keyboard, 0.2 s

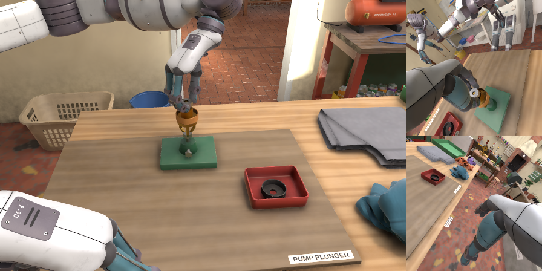R -135 364 196, 0 100 0, 100 0 3, 119, tips 21 -14 152, 30 130 154, 6 130 155. L -42 394 699, 1 100 -1, 59 0 81, 22, tips 20 -37 153, 34 -79 155, 8 -79 155. Camera 581, 0 58 81, 100 0 0

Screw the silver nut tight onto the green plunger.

L> w1 e13 x15
